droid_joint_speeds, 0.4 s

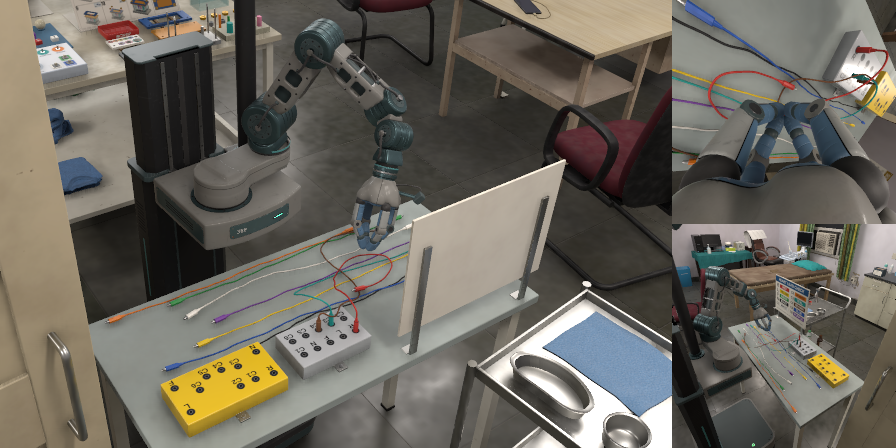R joints -97 69 22 113 38 38 113, 431 178 105, 23 -42 -88, -39 -87 31, 3, tips 0 -10 159, 12 0 159, 0 11 159, -11 0 160. Torso joints 579. Base. Camera 1520 -892 1289, -60 53 -60, 63 77 5

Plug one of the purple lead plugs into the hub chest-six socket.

[0.19, -0.17, 0.44, -0.24, 0.39, 0.31, 0.57, 1.00, 0.000, 0.006, -0.001, -0.009, 0.000, -0.001, 0.000, -0.009, -0.004, 0.007, 0.000, -0.002, 0.000, 0.000, 0.000, 0.000]
